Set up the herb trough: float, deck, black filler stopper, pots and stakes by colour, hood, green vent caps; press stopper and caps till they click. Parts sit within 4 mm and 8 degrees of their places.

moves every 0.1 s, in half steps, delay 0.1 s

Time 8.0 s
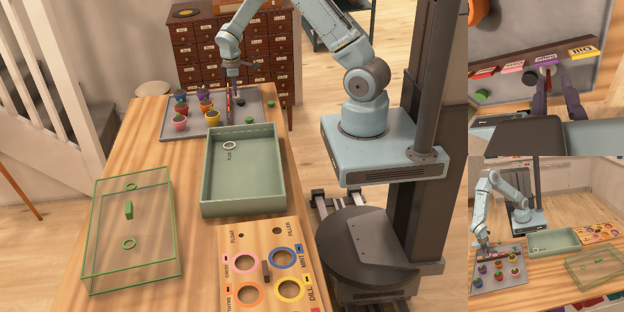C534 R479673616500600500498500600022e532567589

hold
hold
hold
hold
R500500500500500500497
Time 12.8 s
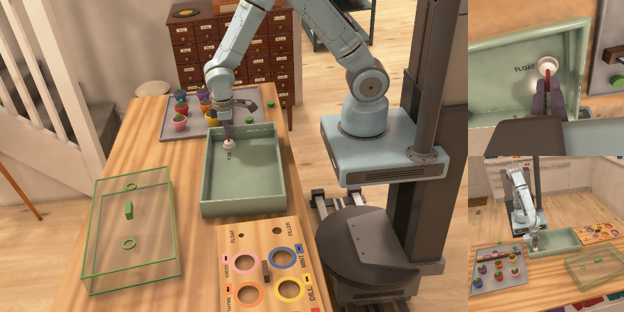C534 R472672533500600500499500600006e525561548

hold
hold
R500500500500500500509
hold
hold
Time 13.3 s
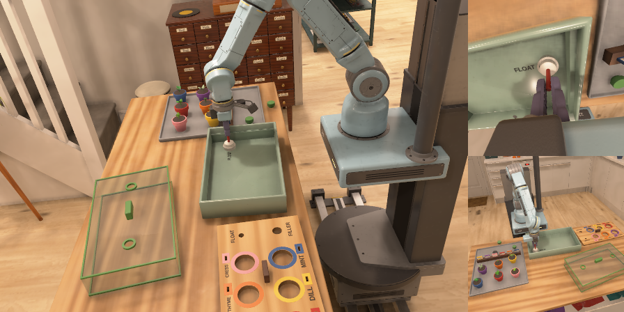C534 R472672533500600500499500600016e524561548

hold
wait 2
R501496498
R501488496
R500464494
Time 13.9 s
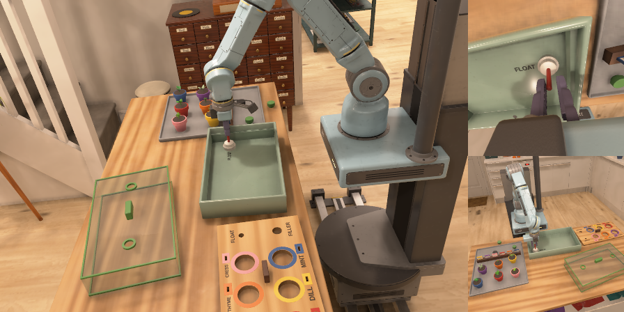C534 R472672533500600500499500600016e525561548

R500446485500500500540
R508460452500500500540
R512482412499498502540
R517500390499498502535
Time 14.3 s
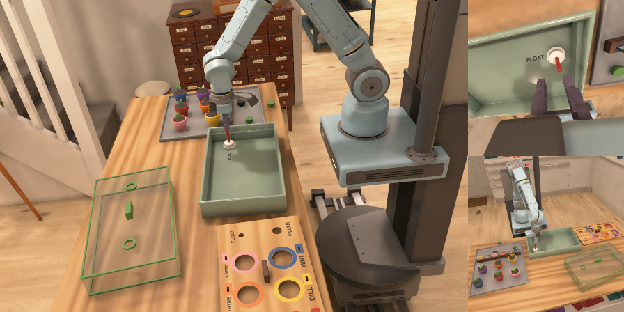C534 R474663522499600500499500600038e530557543

R517506390
R516508392
R517510388499498502500
R517510388
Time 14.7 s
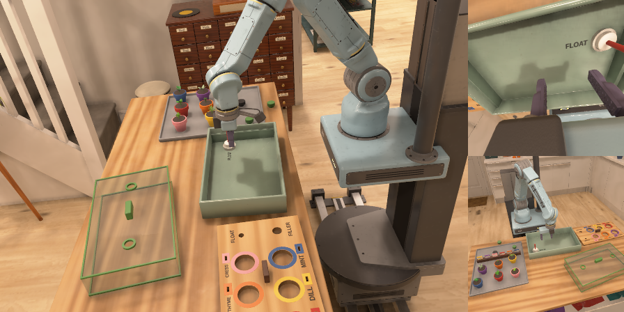C534 R478665498498600500498500600060e529559530

R515508394e491518447
R515508394499498502500e491520447
R517508390
R518508393
